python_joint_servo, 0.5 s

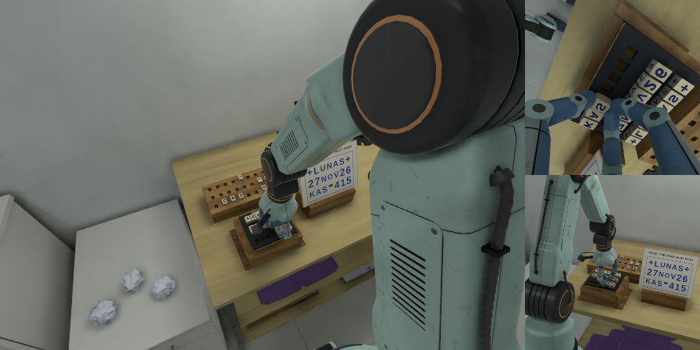R joints 1 14 128 -1 26 -2, 376 -10 104, 7 -1 -100, 100 2 7, 12, tips 0 -29 146, 6 2 146, -6 2 147. Torso joints 275. Base. Camera 46 177 705, 63 -28 -73, -41 -91 0
arm.servo_j([0.021, 0.247, 2.226, -0.009, 0.460, -0.032])
arm.gripper.move(0.012)
arm.move_thumb(0.000, -0.029, 0.146)
arm.move_index(0.006, 0.002, 0.146)
arm.move_middle(-0.006, 0.002, 0.147)
torso.move(0.275)
base.move(0.000, 0.000, 0.000)

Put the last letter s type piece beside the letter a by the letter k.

arm.gripper.move(0.015)
arm.move_thumb(0.000, -0.034, 0.146)
arm.move_index(0.006, 0.003, 0.145)
arm.move_middle(-0.006, 0.003, 0.146)
